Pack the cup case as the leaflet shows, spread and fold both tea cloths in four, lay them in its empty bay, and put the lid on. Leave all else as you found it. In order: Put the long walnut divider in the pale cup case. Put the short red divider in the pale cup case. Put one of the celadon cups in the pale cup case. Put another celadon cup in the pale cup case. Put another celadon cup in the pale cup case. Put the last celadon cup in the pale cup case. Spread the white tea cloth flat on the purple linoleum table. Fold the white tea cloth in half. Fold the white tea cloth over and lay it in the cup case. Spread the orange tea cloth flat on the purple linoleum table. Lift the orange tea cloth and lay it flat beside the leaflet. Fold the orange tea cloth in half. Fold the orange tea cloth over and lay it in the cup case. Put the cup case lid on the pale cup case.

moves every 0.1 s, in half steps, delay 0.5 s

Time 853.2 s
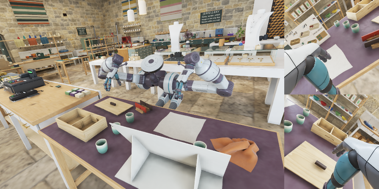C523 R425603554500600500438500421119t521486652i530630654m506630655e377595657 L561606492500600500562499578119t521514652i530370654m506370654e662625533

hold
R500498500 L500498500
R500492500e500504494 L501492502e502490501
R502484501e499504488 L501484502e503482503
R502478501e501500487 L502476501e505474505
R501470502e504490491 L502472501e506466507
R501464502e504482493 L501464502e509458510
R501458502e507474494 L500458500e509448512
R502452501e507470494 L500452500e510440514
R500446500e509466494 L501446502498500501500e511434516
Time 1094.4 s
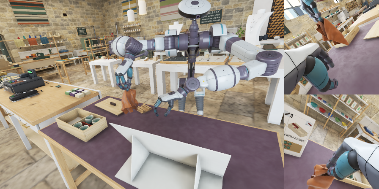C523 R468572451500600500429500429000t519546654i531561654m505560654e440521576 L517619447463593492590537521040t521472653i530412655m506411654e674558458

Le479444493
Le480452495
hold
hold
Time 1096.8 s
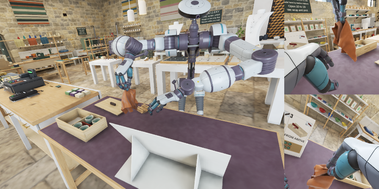C523 R468572451500600500429500429000t519546654i531561654m505560654e440521576 L506616452446581520571532562048t521476653i530408655m506407654e667555456

L476498511528482513500e487566528
L477502513528482513500e486572531
R500500500 L476498511528480513500e484570533
L478496510528480513500e483566536
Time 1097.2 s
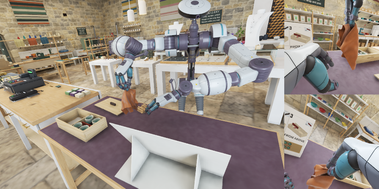C523 R468572451500600500429500429000t519546654i531561654m505560654e440521576 L501615455436571528559523577048t521476653i530408655m506407654e666569460

L477498513528480513500
L478500512528480513500
L478500512526482512500
L485498506517488508500
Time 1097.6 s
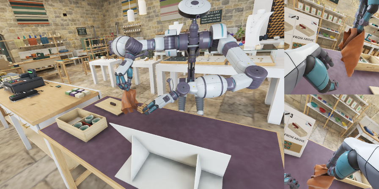C523 R468572451500600500429500429000t519546654i531561654m505560654e440521576 L496614457427559533547510588048t521476653i530408655m506407654e664581466

hold
hold
hold
hold
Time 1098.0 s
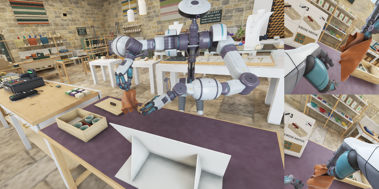C523 R468572451500600500429500429000t519546654i531561654m505560654e440521576 L491612459418546533535494594048t521476653i530408655m506407654e660594473

hold
L501500502
hold
hold
hold
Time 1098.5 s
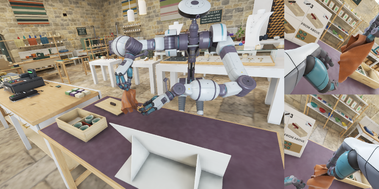C523 R468572451500600500429500429000t519546654i531561654m505560654e440521576 L490612460415542532531491594048t521476653i530408655m506407654e658599477

hold
hold
L485502506
L472504510
L462506514e464504504
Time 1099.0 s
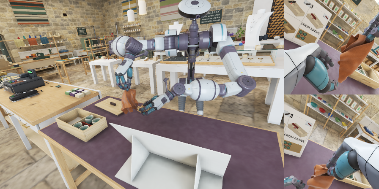C523 R468572451500600500429500429000t519546654i531561654m505560654e440521576 L490612460415542532531491594048t521476653i530408655m506407654e658599477

L462506512
L462504514
L464506514
L464506514
L466506513
L477504508
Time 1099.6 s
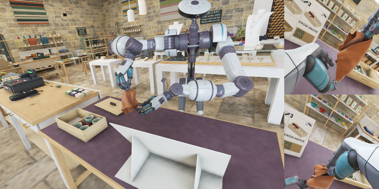C523 R468572451500600500429500429000t519546654i531561654m505560654e440521576 L485613462415542532531490594048t521476653i530408655m506407654e654600477

hold
hold
Lt500497500i500503499m500501500
Lt500494500i500506499m500505500
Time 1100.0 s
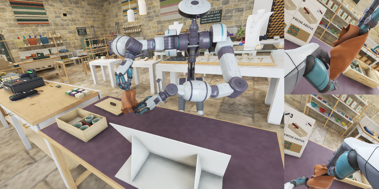C523 R468572451500600500429500429000t519546654i531561654m505560654e440521576 L478614465416542533532491594048t521476653i530408655m506407654e646601479

hold
Lt500496500i500504500m500505500
Lt500496500i500503500m500505500
Li500503500m500505500
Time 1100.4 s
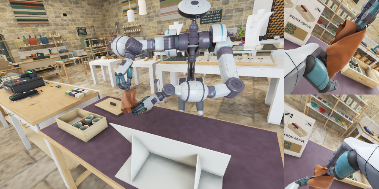C523 R468572451500600500429500429000t519546654i531561654m505560654e440521576 L475614466415543532531491594048t521476653i530408655m506407654e643602481

Lt500496500i500503500m500505500
Lt500496500i500503500m500505500
Lt500496500i500503500m500505500
Lt500496500i500503500m500505500
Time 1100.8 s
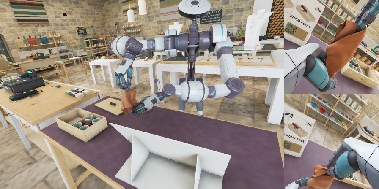C523 R468572451500600500429500429000t519546654i531561654m505560654e440521576 L475614466415542532531491594037t521470653i530413654m506412654e643602481

Lt500496500i500503500m500505500
Lt500496500i500503500m500505500
Lt500496500i500503500m500505500
Lt500496500i500503500m500505500
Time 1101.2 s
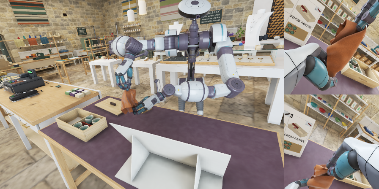C523 R468572451500600500429500429000t519546654i531561654m505560654e440521576 L475614466415542532531491594028t521466653i530417654m506419654e643602481

Lt500496500i500503500m500505500
Lt500496500i500503500m500505500
Lt500496500i500503500m500505500
Lt500496500i500503500m500505500
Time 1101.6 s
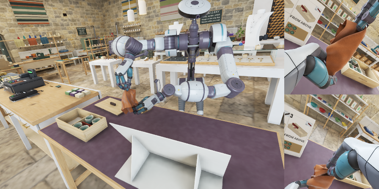C523 R468572451500600500429500429000t519546654i531561654m505560654e440521576 L475614466415542532531491594018t522461653i530421654m506425654e643602481

Lt500496500i500504500m500505500
Lt500496500m500505500
Lt500495500i500504500m500504500
Lt499495500i500504500
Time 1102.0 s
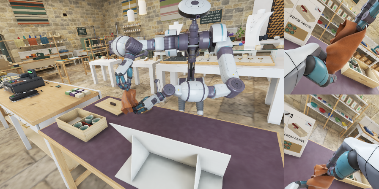C523 R468572451500600500429500429000t519546654i531561654m505560654e440521576 L475614466415542532531491594009t522456653i530424654m506431654e643602481

Lt499494499i500504500
Lt499493499i500505500
Lt500497499i500505500
Li500506500
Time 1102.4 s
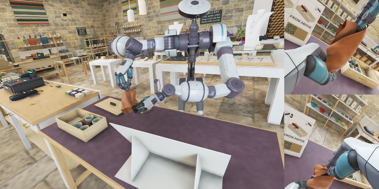C523 R468572451500600500429500429000t519546654i531561654m505560654e440521576 L475614466415542532531491594000t522452653i530428654m506437655e643602481

Li500508499
Lt500490497i499506498m500504498
Lt502479493i499512495m501507496
Lt503469488i499517491m501510494
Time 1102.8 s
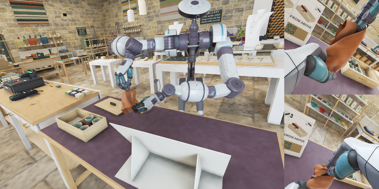C523 R468572451500600500429500429000t519546654i531561654m505560654e440521576 L475614466415542532531491594000t522451654i530431655m505437656e643602481

Lt503468487i499519491m501511494
hold
hold
hold
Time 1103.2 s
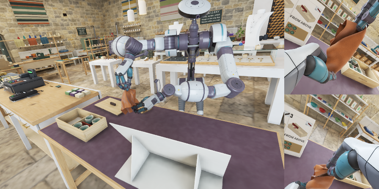C523 R468572451500600500429500429000t519546654i531561654m505560654e440521576 L475614466415542532531491594000t521452654i530435656m505438655e643602481

hold
hold
hold
hold
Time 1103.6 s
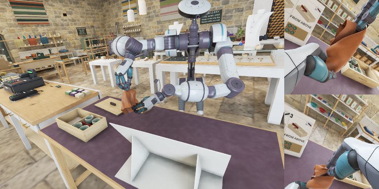C523 R468572451500600500429500429000t519546654i531561654m505560654e440521576 L475614466415542532531491594000t522449654i531433655m504438655e643602481

hold
hold
hold
hold
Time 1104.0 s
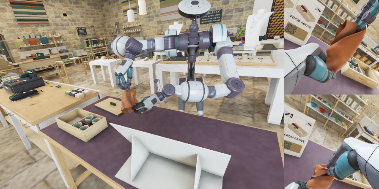C523 R468572451500600500429500429000t519546654i531561654m505560654e440521576 L475614466415542532531491594000t522449654i531433655m504438655e643602481

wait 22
R499506502500496500500 L510488497490506494500e512470476
R497510505500492500500 L519476495480510489500e519446457
R498512507500488500500 L526466491474514487500
R498514507500488500500 L526470495475514486500
R498514507500488500500 L525468493475514486500
R496512507500490500500 L524468496475516486500
R496512507499490498500 L523470492475516486500
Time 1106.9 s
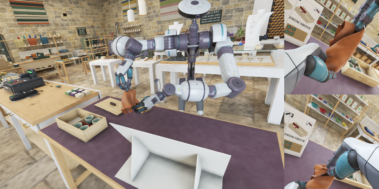C523 R468573451500600500431500428000t519546654i531561654m505560654e440521577 L476613465417546532533494594000t522449654i531433655m504438655e644601479

R498514507499488498500 L521468494475514486500e516424460
R498514507500488500500 L523468494474514487500e515422465
R496514507500488500500 L523466494474514487500
R496512507498488499500 L519466495475514486500
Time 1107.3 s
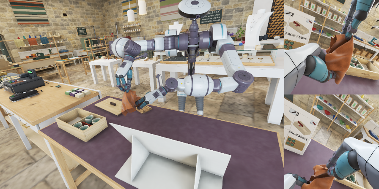C523 R467575453499600500437500422000t519546654i531561654m505560654e439522580 L482607464425559530542508591000t522449654i531433655m504438655e648588470

R498514507499488498500 L519468493475514486500
R498512507500490500500 L517466493475514486500
R498512507500490500500 L516464491475514486500
R496514507500488500500 L514464492475514486500e501412479
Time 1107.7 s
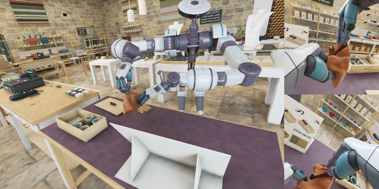C523 R467578454500600500443500418000t519546654i531561654m505560654e439523583 L487602462433570525552520583000t521448654i531433655m504438655e652574463

R496514507500488500500 L515464494475514484500e499410482
R496514507500488500500 L513462494475514484500e498414486
R498514507500488500500 L513464494475514486500e499420490
R498512507500490500500 L512464491475514486500
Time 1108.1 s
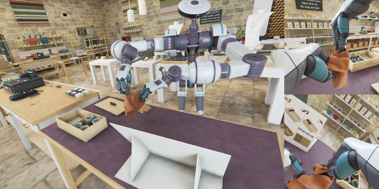C523 R466581455500600500450500413000t519546654i531561654m505560654e438524587 L491595461442580517561529574000t521448654i531433655m504438655e654560458

R498512507499490498500 L510464491475514486500
R498514507499488498500 L511462493475514486500
R496514507498488501500 L511464495475514486500
R496514507498488501500 L511464493475514486500
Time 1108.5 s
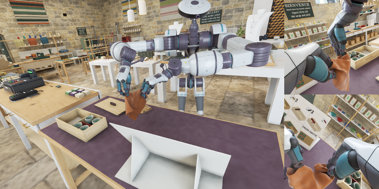C523 R466584457500600500458500409000t519546654i531561654m505560654e438525590 L494588459451587507571535561000t521448654i531433655m504438655e654543454

R498512507500490500500t505530488 L511466493475512486500
R499508504t504521492i498491495m501499497 L507478496485508492500
R500502500500498500500t503504497i499507499m501512500
Rt502491499i499517500m501518500
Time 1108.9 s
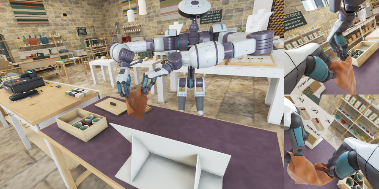C523 R465586458500600500465500406000t519546654i531561654m505560654e438526592 L497581456460591495579538548000t521448654i531433655m504438655e653528453

R499500498t502487500i498518500m500517500
Rt501487501i499515500m500512500
Rt500494501i499506501m500505501
Rt500499501i500500501m500501501
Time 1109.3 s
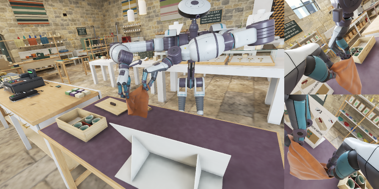C523 R465588460500600500470500404000t519547653i531562655m505562654e438527595 L499576455465593485585538536000t521448654i531433655m504438655e653516454

R497498503t500498500i500501500m500501500 L501496498499500498500
R484492511t500495500i500504500m500505500 L513480488501494498500e505472503
R472484520t500492500i500508500m500508500 L527460478503488495500e516454506
R469482529500498500500t500492500i500508500m500508500 L536448472503484495500e525446508
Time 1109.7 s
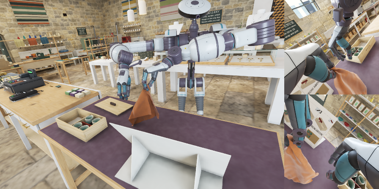C523 R465588459500600500471500404025t522536653i530581654m506581654e438527595 L499576455465593486585538537000t521448654i531433655m504438655e653516454

R474486532496494499500 L536446472503484495500
R489506530489486499500 L538452471504484493500
R506520523484478500500m500501500 L536450472504484493500
R520532521480472501500 L533446470502484493500
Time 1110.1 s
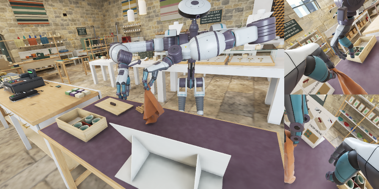C523 R463587461500600500471500404032t521532653i530584655m506584654e438527596 L500574453467593485585536539000t521448654i531433655m504438655e653514454

R527536522479472499500 L535450470505484495500e518454512
R529536523479472499500 L535448470505482495500e518450514
R529536521479472499500 L536448472504482493500
R529536521477470498500 L536448472502484493500
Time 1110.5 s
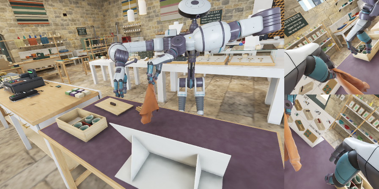C523 R459586466500600495477495403044t521526653i530590655m506590654e438527605 L508563447472595484581532549000t521448654i531433655m504438655e658504455

R527540522479470498500 L533452470502486493500
R527538522479472498500 L521470480501490496500
R526536518481474499500
R515524510485484500500 L500502500
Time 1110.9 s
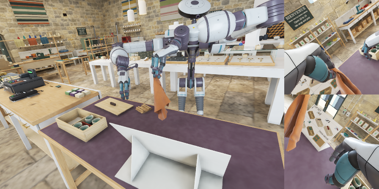C523 R464593470501598481497481402045t521525653i530591655m506591654e439529616 L515553441478596484575528560000t521448654i531433655m504438655e663495458

R505510503 L498500501
R500502500499498498500
hold
hold
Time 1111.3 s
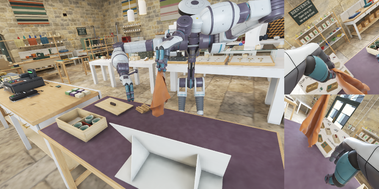C523 R470600474506594467516466407045t521525653i530591655m506591654e440529623 L521545436482597483571524566000t521448654i531433655m504438655e666488460

hold
hold
hold
hold
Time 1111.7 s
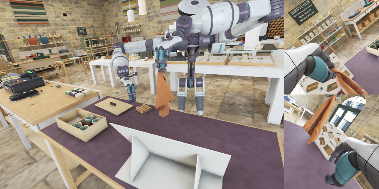C523 R472602474508593463521462410045t521525653i530591655m506591654e441530624 L521545436483597483571524566000t521448654i531433655m504438655e665488460

hold
hold
hold
hold
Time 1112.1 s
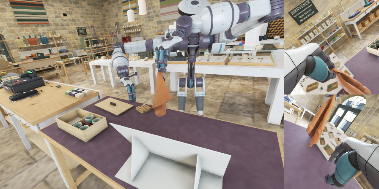C523 R472602474509593463521462410045t521525653i530591655m506591654e441530624 L521545436483597483571524566000t521448654i531433655m504438655e665488460

hold
hold
hold
hold
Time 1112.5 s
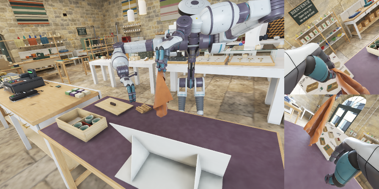C523 R472602474509593463521462410045t521525653i530591655m506591654e441530624 L521545436483597483571524566000t521448654i531433655m504438655e665488460

hold
hold
hold
hold
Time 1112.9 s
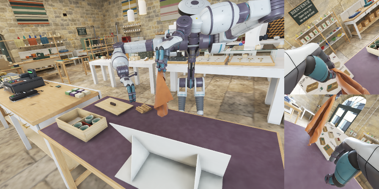C523 R472602474509593463521462410045t521525653i530591655m506591654e441530624 L521545436483597483571524566000t521448654i531433655m504438655e665488460

hold
hold
hold
hold
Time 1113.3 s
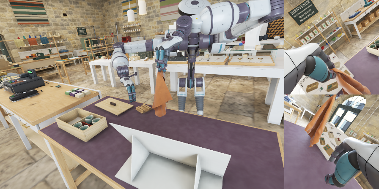C523 R472602474509593463521462410045t521525653i530591655m506591654e441530624 L521545436483597483571524566000t521448654i531433655m504438655e665488460

hold
hold
hold
hold
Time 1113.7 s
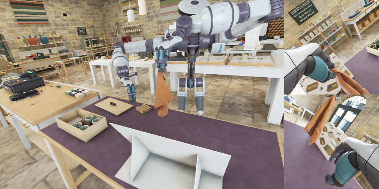C523 R472602474509593463521462410045t521525653i530591655m506591654e441530624 L521545436483597483571524566000t521448654i531433655m504438655e665488460

hold
hold
hold
hold
